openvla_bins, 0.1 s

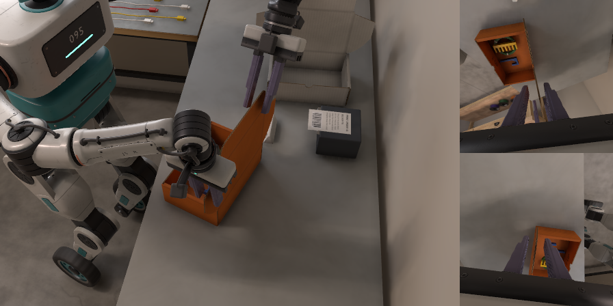R -45 91 1026, 7 49 87, -87 -39 29, 34. L 61 -109 1084, -24 92 31, 87 34 -35, 34. Base. Camera 1040, 0 -62 -78

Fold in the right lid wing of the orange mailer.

128 128 128 128 128 128 0 128 128 128 128 128 128 0 128 128 128
